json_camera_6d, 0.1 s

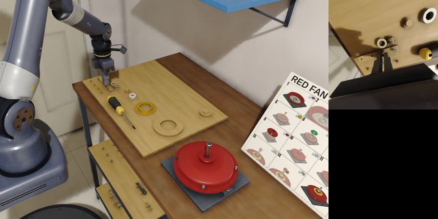R -250 -120 1228, -4 79 62, 55 53 -65, 8. Base. Camera 715, 3 -78 -62
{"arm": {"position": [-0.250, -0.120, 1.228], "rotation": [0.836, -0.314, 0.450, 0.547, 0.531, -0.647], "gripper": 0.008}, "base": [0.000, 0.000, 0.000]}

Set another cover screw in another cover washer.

{"arm": {"position": [-0.240, -0.126, 1.206], "rotation": [0.841, -0.309, 0.444, 0.540, 0.533, -0.652], "gripper": 0.000}, "base": [0.000, 0.000, 0.000]}
